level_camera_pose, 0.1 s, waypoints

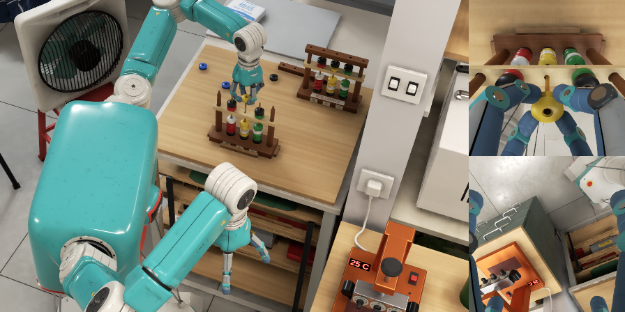R 18 1152 732, 0 100 0, 6 0 100, 126, tips 0 -73 123, 72 0 123, 0 72 123, -72 0 123. L 70 1393 1417, -1 100 1, 92 0 40, 22, tips 0 17 123, 16 0 123, 0 -19 122, -20 0 123. Base. Camera 2349, 2 76 65, 100 -3 0
R505788433500600500506500600126t500500500i500500500m500500500r500500500 L517848604499600501592500540022t500500500i500500500m500500500r500500500 B500500500

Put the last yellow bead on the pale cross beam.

L517855604499600501592500540007t500495498i494501497m499506497r509501496 B500500499
